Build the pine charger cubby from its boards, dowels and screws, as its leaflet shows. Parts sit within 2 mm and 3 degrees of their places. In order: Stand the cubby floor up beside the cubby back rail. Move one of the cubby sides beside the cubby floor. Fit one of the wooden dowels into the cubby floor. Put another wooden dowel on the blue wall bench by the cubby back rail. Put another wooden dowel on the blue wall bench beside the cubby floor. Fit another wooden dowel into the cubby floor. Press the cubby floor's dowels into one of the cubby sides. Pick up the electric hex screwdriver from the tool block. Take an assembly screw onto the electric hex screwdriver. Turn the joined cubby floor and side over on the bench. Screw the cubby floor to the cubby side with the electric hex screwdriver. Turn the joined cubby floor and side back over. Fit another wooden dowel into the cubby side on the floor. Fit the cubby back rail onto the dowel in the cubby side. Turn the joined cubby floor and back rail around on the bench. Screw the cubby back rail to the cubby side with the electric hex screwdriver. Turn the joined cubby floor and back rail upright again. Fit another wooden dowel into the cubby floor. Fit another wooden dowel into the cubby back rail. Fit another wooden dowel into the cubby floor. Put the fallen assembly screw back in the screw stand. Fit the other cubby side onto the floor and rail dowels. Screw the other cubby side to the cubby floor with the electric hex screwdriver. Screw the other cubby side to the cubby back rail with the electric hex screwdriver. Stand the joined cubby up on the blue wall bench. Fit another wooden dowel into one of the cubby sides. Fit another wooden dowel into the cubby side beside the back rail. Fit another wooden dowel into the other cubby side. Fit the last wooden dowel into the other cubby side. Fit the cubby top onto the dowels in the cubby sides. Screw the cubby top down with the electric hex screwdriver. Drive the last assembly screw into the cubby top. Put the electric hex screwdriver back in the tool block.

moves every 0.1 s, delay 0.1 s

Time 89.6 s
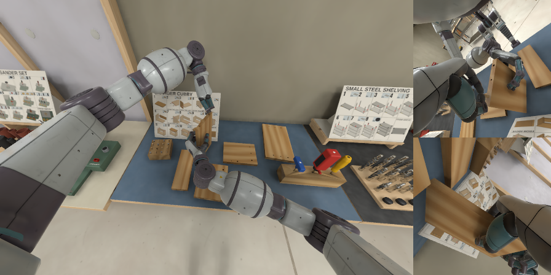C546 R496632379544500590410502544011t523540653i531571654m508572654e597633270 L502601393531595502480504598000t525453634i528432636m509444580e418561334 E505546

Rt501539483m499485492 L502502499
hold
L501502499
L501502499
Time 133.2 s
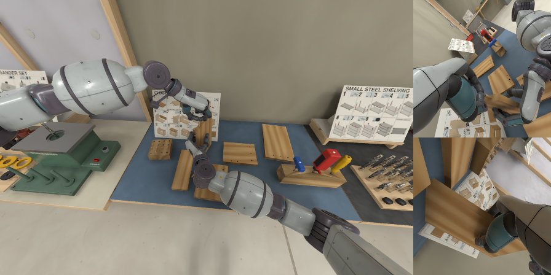C546 R497632379544500590410502544011t524540653i532571654m508572653e597633271 L491599372509597524400507506000t525451632i528435634m509445578e364551307 E505546

L500501500t501494498
hold
Lt501493497i501507497
hold
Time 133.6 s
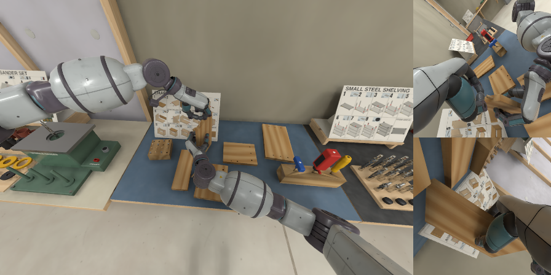C546 R497632379544500590410502544011t524540653i532571654m508572653e597633270 L491598372508597525400507506000t524451632i528435635m509445578e364550307 E505546

R500500500
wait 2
Lt501494496i502506496
hold
Lt500497498i501503498m500499498
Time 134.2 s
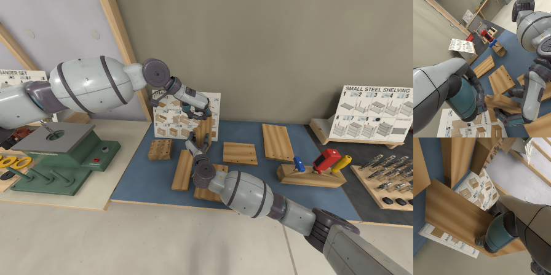C546 R497632379544500590410502544011t524540653i532571654m508572653e597633270 L491598372508597525400507506000t524451632i529435635m508445578e364550307 E505546

Lt499501500i499499500
L499500501t500501500m500500502
Lt500501500i500499500m500501505
Lm500501506
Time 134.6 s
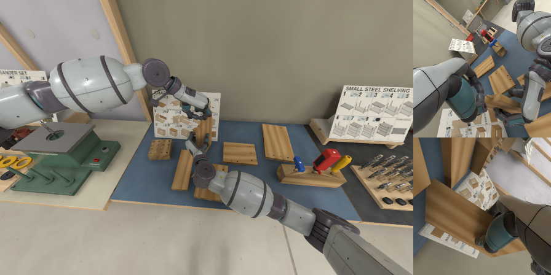C546 R496632379544500590410502544011t524540653i532571654m508572653e597633270 L490598372508597525400507506000t524452632i528434635m508444578e364550307 E505546

Lt501496498i501503498m500501505
Lt501493497i501506497m500500501
L501501500498500501500t501493497i501507497m500500498
L501505500493500502500t500499500i500502500m500500496
